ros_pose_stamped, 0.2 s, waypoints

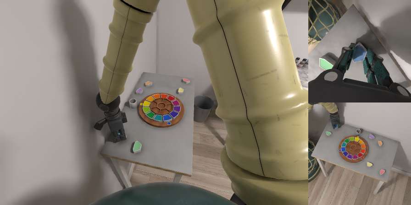R 528 24 31, 0 -1 -100, 100 4 0, 33. Base. Camera 128 -25 608, 68 -22 -70, -30 -95 0
pose: {position: {x: 0.5279, y: 0.0240, z: 0.0310}, orientation: {x: 0.693, y: 0.721, z: -0.004, w: 0.001}}
gripper: {position: 0.0333}
base: {forward: 0.0000, left: 0.0000, turn_left: 0.000}

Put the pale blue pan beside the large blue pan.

pose: {position: {x: 0.5280, y: 0.0239, z: 0.0368}, orientation: {x: 0.693, y: 0.721, z: -0.003, w: 0.001}}
gripper: {position: 0.0255}
